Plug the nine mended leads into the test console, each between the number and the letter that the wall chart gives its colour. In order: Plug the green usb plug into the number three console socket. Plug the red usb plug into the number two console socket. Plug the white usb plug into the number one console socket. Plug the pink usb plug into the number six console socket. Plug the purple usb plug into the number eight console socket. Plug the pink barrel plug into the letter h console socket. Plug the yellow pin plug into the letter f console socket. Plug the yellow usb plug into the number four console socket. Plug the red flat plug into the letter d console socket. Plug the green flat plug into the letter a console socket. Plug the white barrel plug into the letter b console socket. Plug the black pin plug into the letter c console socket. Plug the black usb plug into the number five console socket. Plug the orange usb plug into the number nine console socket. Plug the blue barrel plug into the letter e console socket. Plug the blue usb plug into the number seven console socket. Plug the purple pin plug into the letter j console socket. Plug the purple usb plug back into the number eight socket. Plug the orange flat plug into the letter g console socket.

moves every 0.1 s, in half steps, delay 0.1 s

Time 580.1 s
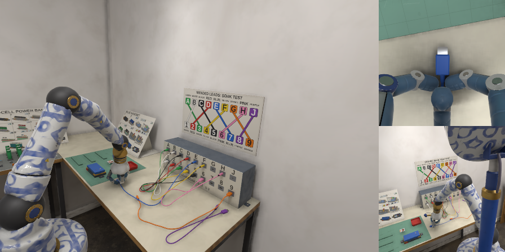C513 R418637479490598518599508511016t500487633i512506633m518490596e399522413

R496502506
R499504503
R500506500
R500506500
hold
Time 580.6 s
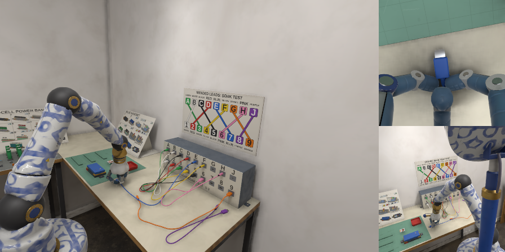C513 R417637480490598518599508511015t500487632i512506633m518490596e399522413

hold
R500504500t500504501i496498500m479512537
R500502500
R498502501t500504501i496498500
R498502501t500504501i495498500
R499504503t500505500
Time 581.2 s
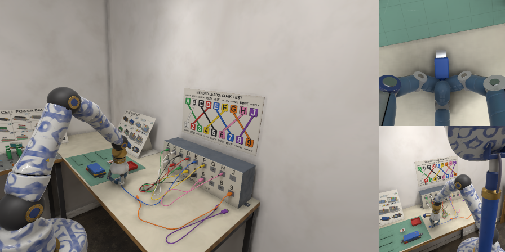C513 R417637481490598518599508511003t500490633i510507633m507497622e399522413

Rt500505499i495496499
Rt500503497i496496496m493502508
Rt500505496i494494494m496501507
Rt500506496i493494494
Rt500506496i492493494m496500506
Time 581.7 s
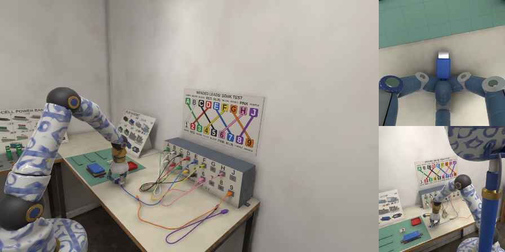C513 R417637481490598518599508511002t500492633i508507634m508497622e399522413

Rt500507496m504496496
Rm505495492
hold
Rt500506496m505496492
Rm505497491
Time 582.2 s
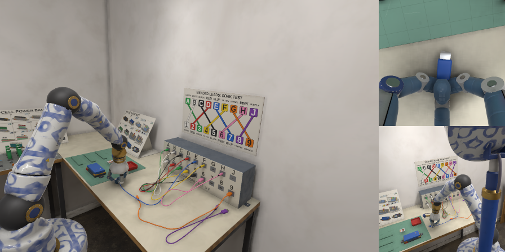C513 R417637481490598518599508511005t500493633i506507633m513493616e399522413

Rm505498491
Ri495494495m504498491
Rm502499493
hold
hold
